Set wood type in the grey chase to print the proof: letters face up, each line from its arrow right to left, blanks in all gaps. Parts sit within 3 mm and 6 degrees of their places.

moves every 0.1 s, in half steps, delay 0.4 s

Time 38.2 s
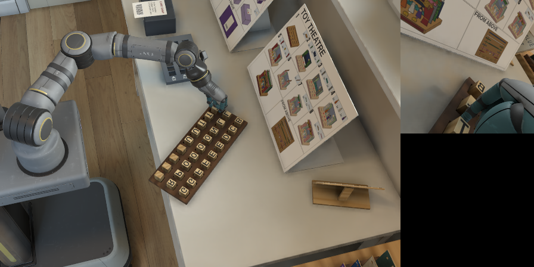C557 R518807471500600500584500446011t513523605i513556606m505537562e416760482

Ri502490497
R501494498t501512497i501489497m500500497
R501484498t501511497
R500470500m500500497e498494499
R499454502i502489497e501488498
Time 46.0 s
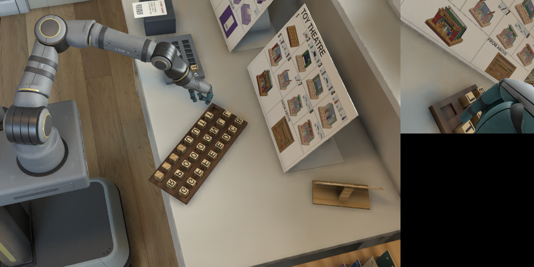C557 R507800469502600500597498476015t512520605i513558606m505536562e402746482

R508516445499522502500e527522498
R504512471
hold
hold
hold
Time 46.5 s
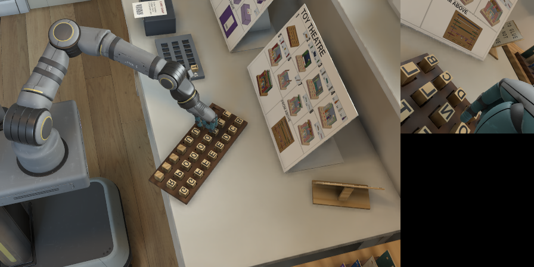C557 R510802447500600500588500452015t512520605i513558606m505536562e412747480

R503500497
R507506494t501499500i500501500
R513514490500502500500
R511520489t500499500
R508520492
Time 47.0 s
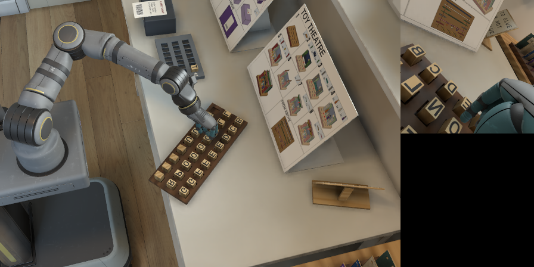C557 R511803443499600500585500447015t512520605i513558606m505536562e414750480

R503516497
R503512499
R501508498
R501504498
hold
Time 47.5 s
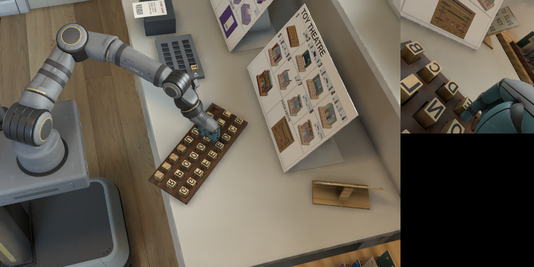C557 R512806442499600500584500446016t513519605i513559606m505536562e416751480

hold
Rt500504500i500495500
Rt500506500i500493500
Ri500493500
Rt500505500i500492500
Rt500503499i500494498
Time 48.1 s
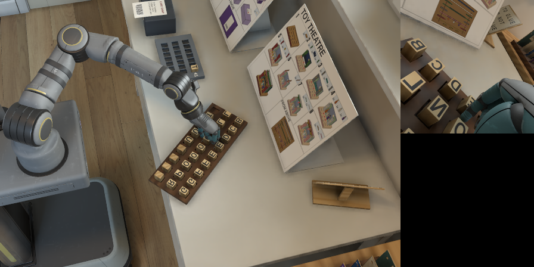C557 R513807442500600500584500446016t513519605i513559606m505536562e416751480

Rt500508498i501491497m500500498
Rt501512496i502488495m500500497
Rt501513496i502489496
R501498498m500500497
R501490498t501511497m500500497
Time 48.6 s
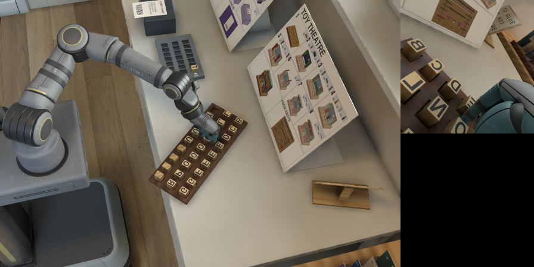C557 R513807442500600500584500446010t513522605i513553606m505536562e416751480

R500478500
R499462502
R499450508500498500500m500500497
R495454533496490498500
R489464561495478496500e460494513
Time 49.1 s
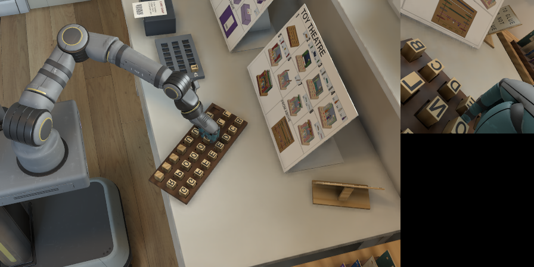C557 R513807442499600500584500446009t513523604i513553605m505537558e416751480

R482480594492468494500m500501498
R477490616490462493500
R475496631490460493500
R472500636490458493500e434512517
R474500639490458493500e440512514
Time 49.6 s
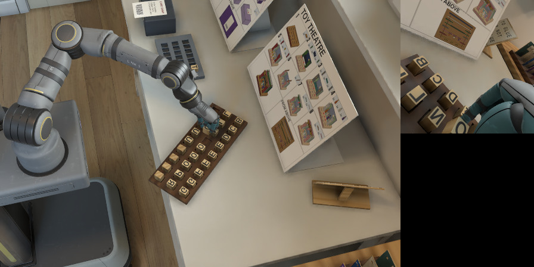C557 R511799448501600498588498452009t513523604i513553605m505537554e413748480

R473500641490456493500e445516511
R473500641490456493500
R471500640490456493500
R471500640490458493500
R471500640490458493500e472518505
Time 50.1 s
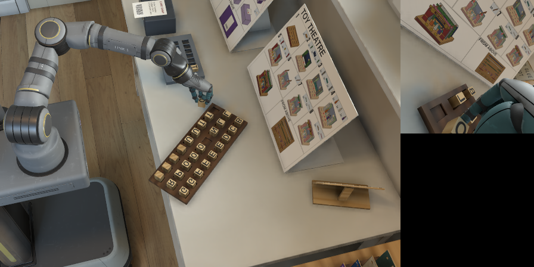C557 R507798473507599492597491478010t513523604i513553605m505538553e400750484

R471504640490456493500e478522506
R473508634490458493500
R477512610492462494500
R484514578493470495500
R490510544
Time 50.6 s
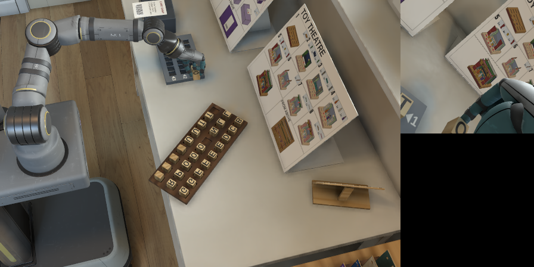C557 R501798500515598487599486507010t513523604i513553605m505538553e392753485

hold
hold
R502500501500498500500
hold
hold
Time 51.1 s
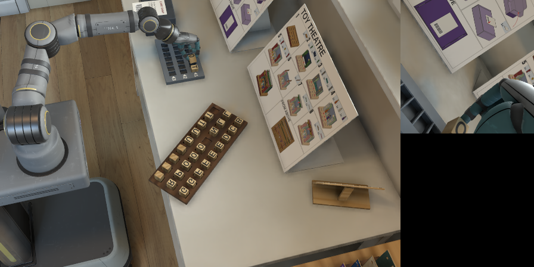C557 R497800518521597486595484528010t513523604i513553605m505538553e391756486

R503510497500502500500
R504518495500504500500
R504524495
R503522497
R500518500
R497514501
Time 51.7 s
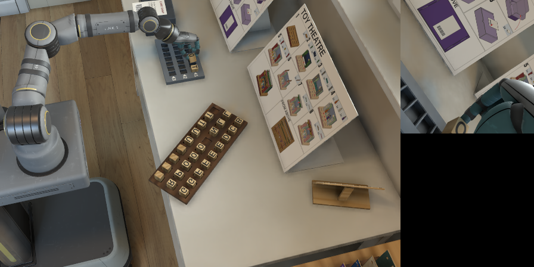C557 R497801519521597486594484530010t513523604i513553605m505538553e391756486

R498512499507500509500
R504512495515500522500
R511514489523500534500
R514516488526500537500
R510510491521500528500
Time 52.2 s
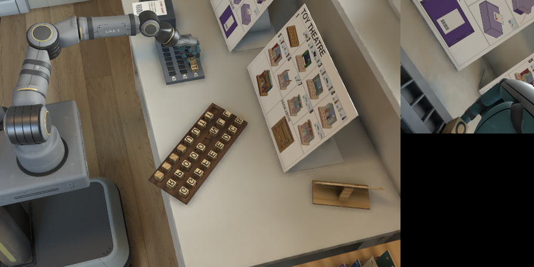C557 R497805519521597485595484528010t513523604i513553605m505538553e391758486

hold
hold
R503500499
hold
hold
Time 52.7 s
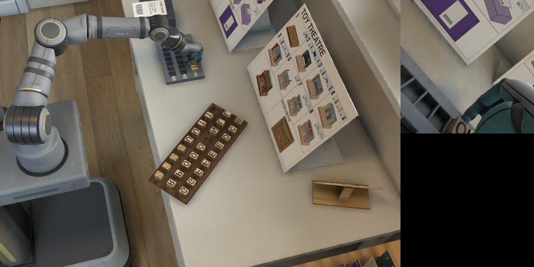C557 R498808518503600497596498527010t513523604i513553605m505538553e399751484

Rt501509498i501492498
Rt500503499i500497499
Rt500499500i500501500
Rt500499500i500501500
Rt500498500i500502500
R501500498t500498500i500502500
Rt500497500i500503500
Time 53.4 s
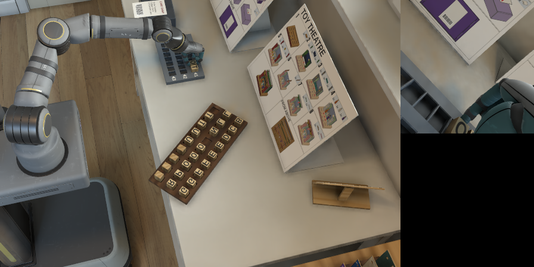C557 R499808518500600499596500527010t513523604i513553605m505538553e400750484

Rt500499500i500503500
Ri500503500
Rt500501500
Ri500502500
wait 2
R501488498
R501478498e498498499
R500464496m500499502e496492498
R498458488500502500500m500500505e494488498
R497460462500510500500m500500505e484480496
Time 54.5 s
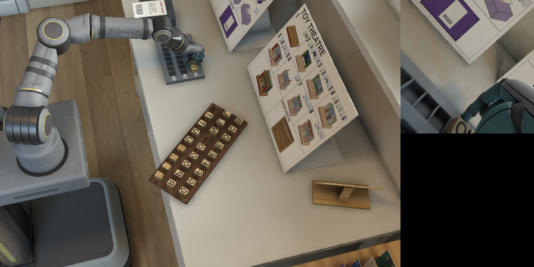C557 R499808518500600499596500527016t512520604i513558605m505538553e400750484

R494468432500520500500m500500505e476480496
R491478398500530500500m500500504e467480497
R489488372500536500500m500500502e465480496
R488494356500540500500m500500502e467480495
R487498347500542500500e472484495
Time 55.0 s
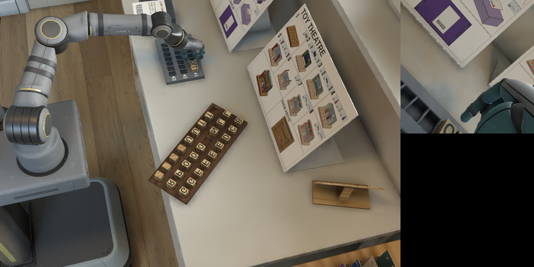C557 R498803516500600499597500526016t512520604i513559605m506537557e399748483

R486500344500542500500e478486495
R486500344500542500500m500500501e489488495
R486500344499542502500e497490497
R486500344499542502500e506492496
R486500344499542502500e514494497
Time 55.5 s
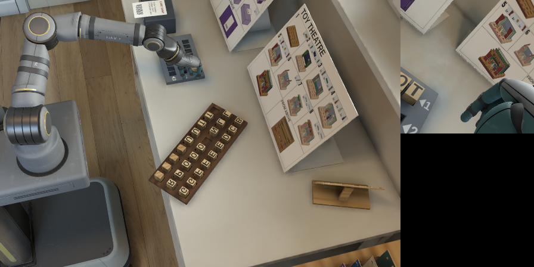C557 R497800493500600500600500503016t512520604i513559605m506537561e393744482

R486500344500542500500
R486504344500542500500
R488510349500542500500
R489516378500536500500
R492518412498528499500e532512501
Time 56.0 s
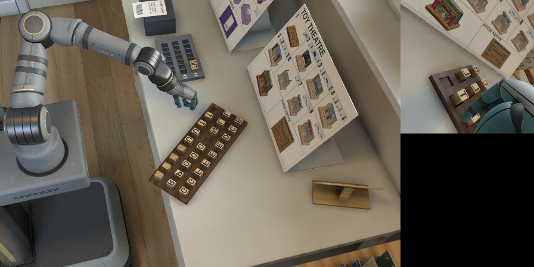C557 R494800465500600500597500478016t512520604i513559605m506537562e392741481

R494514447497518501500
hold
R500504489
R500502496500502500500
hold
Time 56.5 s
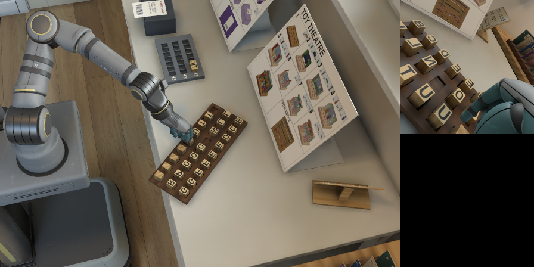C557 R492802436500600501587500451016t512520604i513559605m506537562e399740480

R501500498
R503502499t501499500i500501500
R508508497
R511514494500502500500t500499500
R511518494
R509518495
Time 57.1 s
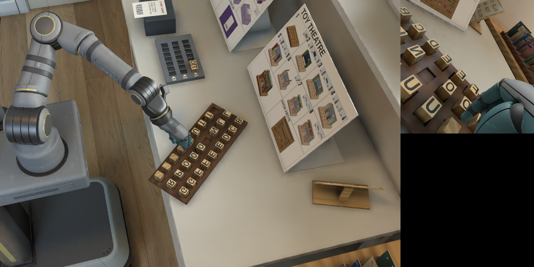C557 R492803433500600500585500447016t512520604i513559605m506537562e400741481

R505516498
R503514499
hold
hold
hold
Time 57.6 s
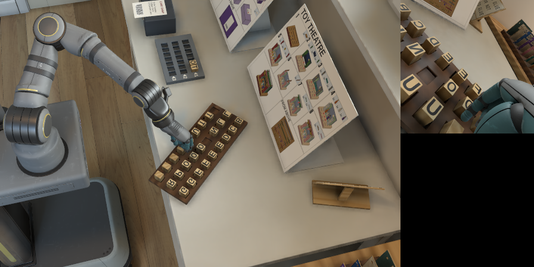C557 R493806432500600500584500446017t513519604i513560605m506537562e402742481

R501500498
hold
hold
hold
Rt500503500i500498500
Rt500505500i500495500
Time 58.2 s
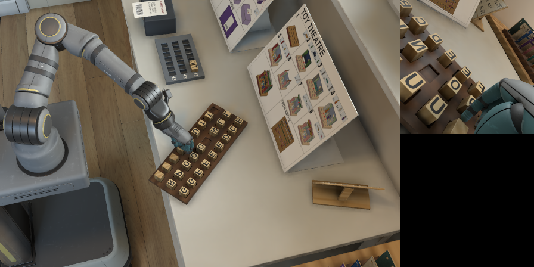C557 R493807432500600500584500446017t513519604i513560605m506537562e403742481

Rt500505500
Rt500505500i500495500
Rt500504500i500495500
Rt500502499i500497499
Rt501506498i501494498m500500499
Rt501510497i502490497m500500497
R501498498t501511497
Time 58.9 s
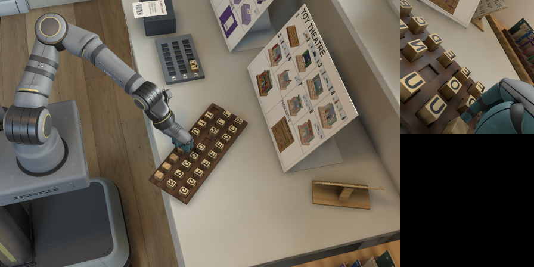C557 R493807432500600500584500446011t513523605i513556605m506537562e403742481

R501490498i501490497m500500497
R500478500m500500497
R501462503
R501450509500498500500m500500497
R501454533498492499500
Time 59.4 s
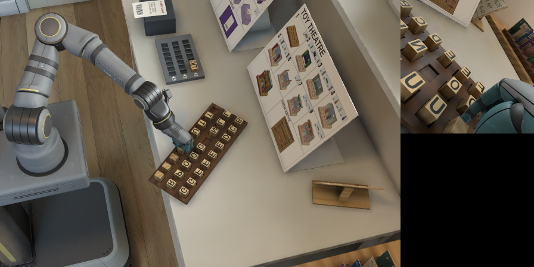C557 R493807432500600500584500446009t513524604i514554605m506537560e403742481

R502466562494482498500e462508508
R504480597493474495500m500500498e449518513
R505490622492466494500e444524515
R505496637492464494500
R504500643490462493500m500501498
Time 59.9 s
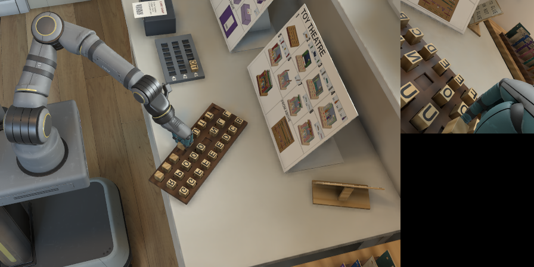C557 R493801433500600500585500447009t513524604i513554605m506537556e401741480

R505500646490462493500
R505500646490462493500e464528508
R505500646492462494500e475530509
R503502647492462494500
R503500647492462494500
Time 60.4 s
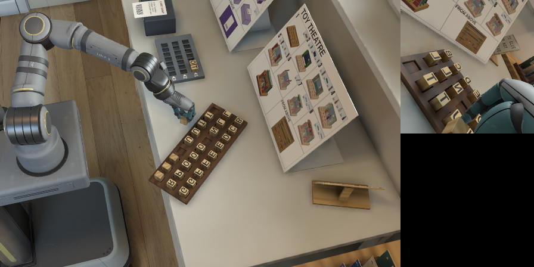C557 R494798456504600494594494466009t513524604i513554605m506537554e391745483

R503500645492462494500
R503500645492462494500
R503500645492462494500e514530508
R505504646492462494500e523530508
R506508639492464494500e527534507
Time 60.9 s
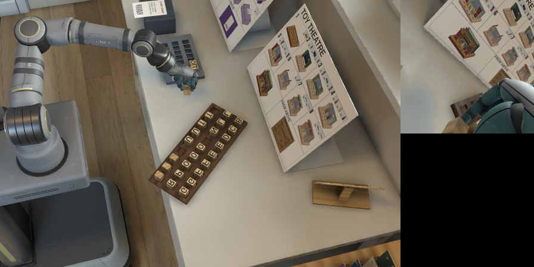C557 R495798485511599489599488492009t513524604i513554605m506538552e385751485

R504512613492468494500
R502514581493474495500
R502512546
R501506522
R501502507500496500500
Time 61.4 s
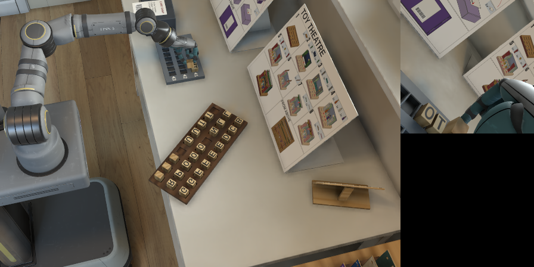C557 R495798511517598486598485515009t513524604i513554605m506538552e388756486

hold
hold
hold
hold
hold
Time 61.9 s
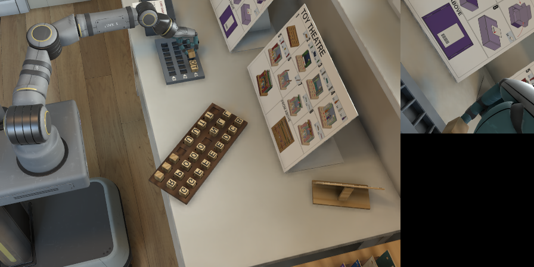C557 R496801524522597485594483529009t513524604i513554605m506538552e391758487

hold
R499498497
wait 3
R502510496
R502518496501500498500
R502524496
R501522498
R498518499
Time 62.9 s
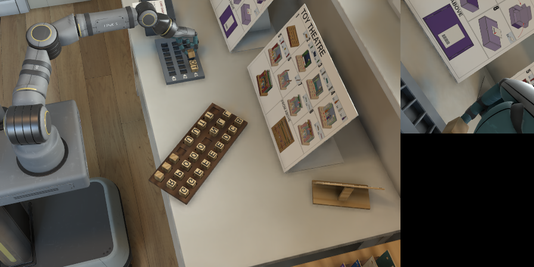C557 R496801524521597485594484530009t513524604i513554605m506538552e391758486

R497514501
R500512500507500509500t500510497
R504512495515500522500
R511514489523500532500
R514514488526498537500
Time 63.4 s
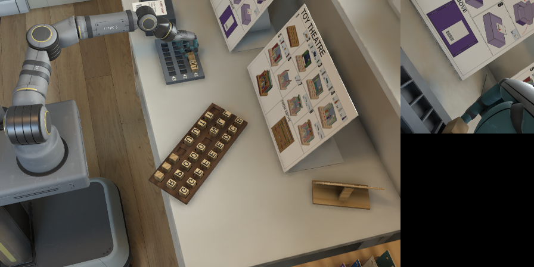C557 R496804524522596486594483530009t513524604i513554605m506538552e390760487

R510510491521498528500
hold
R503500497506500507500
hold
hold
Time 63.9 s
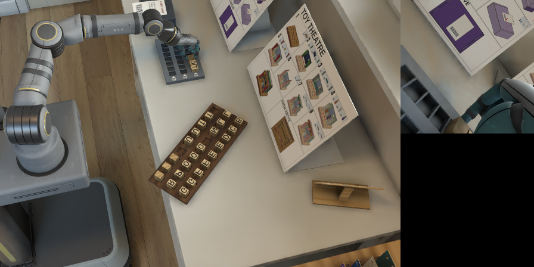C557 R496807523509599495596493528009t513525604i513554605m506538552e396754486

R501500498
Rt500508498i501492498
Rt500503499i501497499
Rt500499500i500501500
Rt500499500i500501500
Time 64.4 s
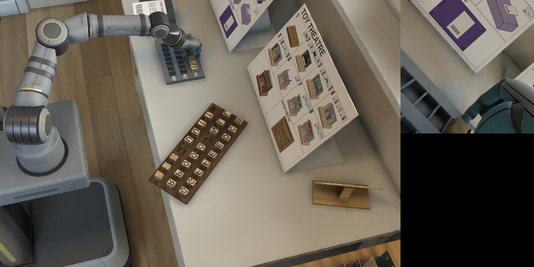C557 R497808523502600500596498529009t513524604i513554605m506538552e399751484

Rt500498500i500502500
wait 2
Ri500501500m500499502
Rt500499500i500501500m500499505
Ri500501500
Rm500500505
Rm499500505
hold
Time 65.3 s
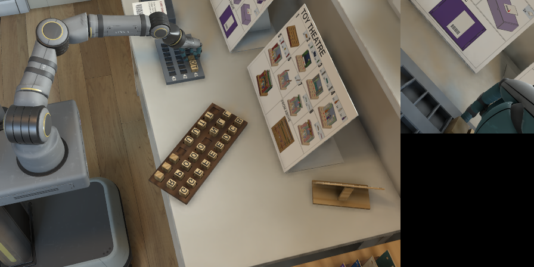C557 R497808523502600500596498529013t512522604i513557605m506538553e399751484

R501498498m500499503
R501488498m500500502
R501476498
R500464496
R500458489e495486496
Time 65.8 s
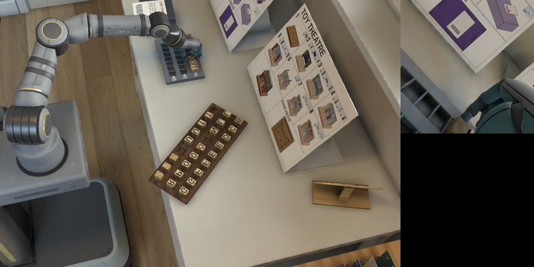C557 R497808523502600500596498529014t512521604i513558605m505537561e399751484

R502462464500508500500e489484495
R502470434500514500500e480482496
R504480399499522502500e476476494
R504488373502526501500e477472492
R504496358499530502500
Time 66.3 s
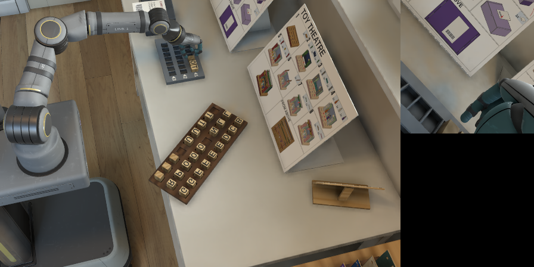C557 R496804522502600500596498529014t512521604i513558605m505537562e399749484

R504498352499530502500
R503500349499530502500
R503500349500530500500e498474488
R504500347500530500500e507480490
R503500349499532502500
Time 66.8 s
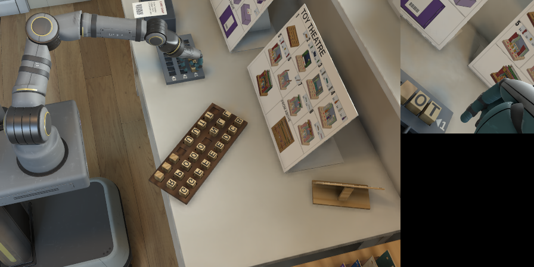C557 R497800501501600500599499513014t512521604i513558605m505537562e395745483

R504500347499532502500
R503500349499532502500
R503502349500530500500e535480484
R503500349500530500500e541484485
R503500349500530500500
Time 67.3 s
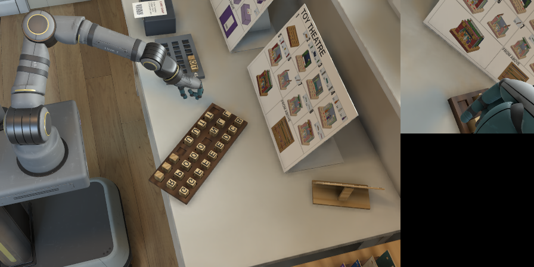C557 R498800472501600501600499493014t512521604i513558605m505537562e395739480

R503500349499530502500
R503500349499530502500
R503502349499530502500e567490470
R503506349500532500500e572494468
R504510354498530499500e574500464
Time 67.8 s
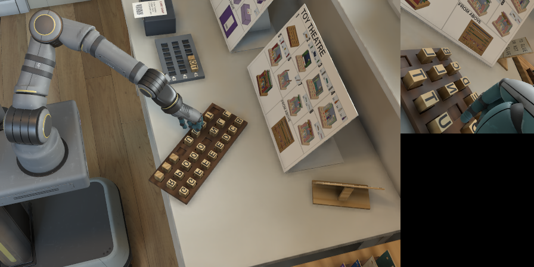C557 R499800443501600501596500473014t512521604i513558605m505537562e402735477

R503514380498526499500
R502518414499520502500
R500514450500514500500
hold
R500504489
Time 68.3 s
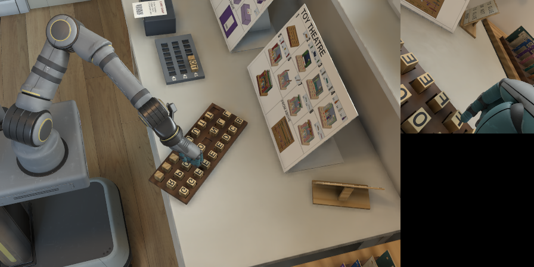C557 R500801414500600501589500454014t512521604i513558605m505537562e415733471

hold
hold
hold
R506508496t501498500i500502500
R510514491
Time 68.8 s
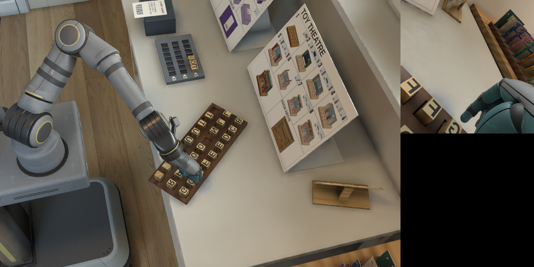C557 R500803405500600500585500447014t512521604i513558605m505537562e422733467

R508520491t500498500i500501500
R506520492
R503516497500502500500
R503512499
hold
hold
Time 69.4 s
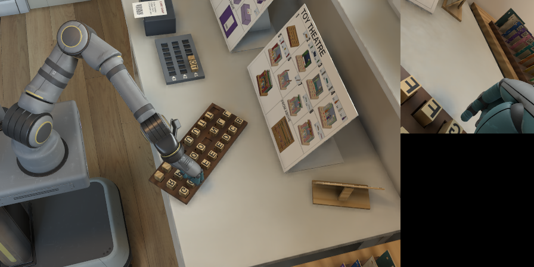C557 R501805404500600500585500447017t513519604i513560605m505537562e424734467

hold
hold
Rt500504500i500496500
hold
Rt500504500i500496500
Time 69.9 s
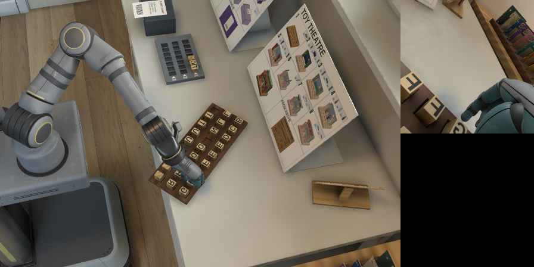C557 R502807404500600500584500446017t513519604i513560605m505537562e425734466

Rt500503500i500496500
Rt500503500i500496500
Rt500499500i500499500
Rt500503499i500497499m500500499
Rt501507498i501493498m500500497
Rt501511497i501490497
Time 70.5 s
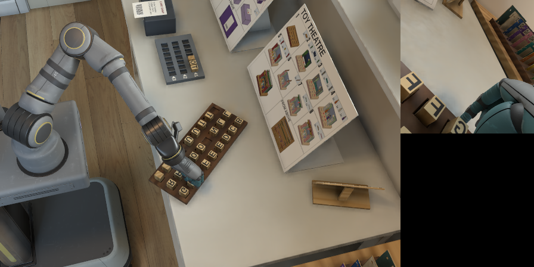C557 R502807404500600500584500446011t513523604i513555605m505537562e425734466

Rm500500497
R501496498m500500497
R501486498
R500470500m500500497
R498454504
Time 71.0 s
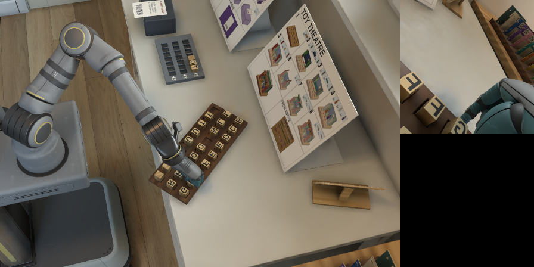C557 R502807404500600500584500446009t513524604i513554605m505537560e425734466

R498452521498496499500
R497460547496490498500m500500498e460500527
R496474581494482498500e445506537
R495486609494478498500e431512545
R493494629493474497500i502490497m500501498e421516547
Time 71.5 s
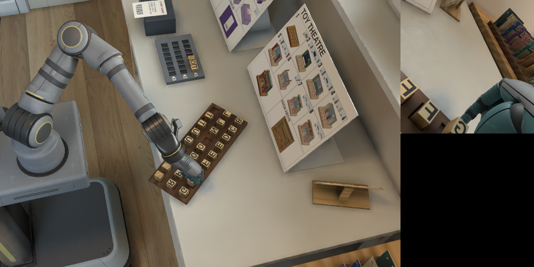C557 R502803404500600500584500446009t513524604i513554605m505537556e423733467

R492498640493474497500e418520544
R491498644493472495500e417524541
R493500645493472495500
R491500644493472495500
R491500644493472497500
